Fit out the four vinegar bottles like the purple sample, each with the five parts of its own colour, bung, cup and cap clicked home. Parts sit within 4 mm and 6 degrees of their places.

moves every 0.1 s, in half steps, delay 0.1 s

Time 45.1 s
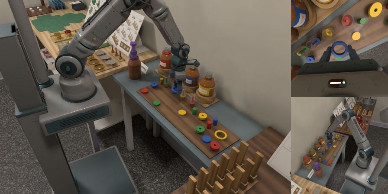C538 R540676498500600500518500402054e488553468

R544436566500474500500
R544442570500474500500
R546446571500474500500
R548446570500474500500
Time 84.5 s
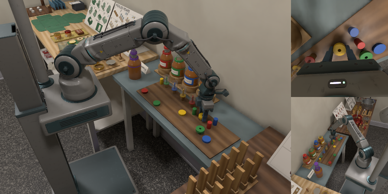C538 R566702462500600500506500400041e506580453

R500500500500500500490
R500500500500500500490
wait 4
R501474503
R501446507500498500500
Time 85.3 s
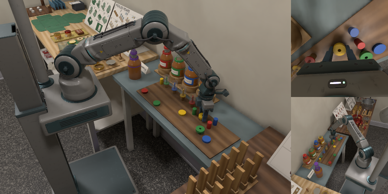C538 R566701462500600500506500400041e505579453

R506422521500492500500
R509410536500486500500
R513408551500480500500
R515412561500476500500
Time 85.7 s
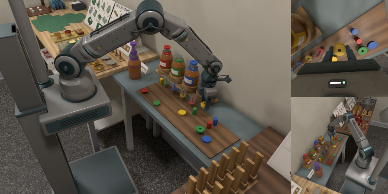C538 R569680471500600500519500402041e500569456

R520418568500474500500e487478523
R522420573500474500500e492486525
R521424575500474500500e497492530
R521428579500474500500e499498533
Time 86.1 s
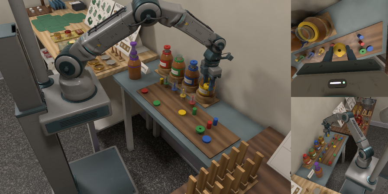C538 R573665485500600500535500406041e498565461

R523434580500474500500
R521444579500476500500
R519472567500478500500
R515500552500482500500
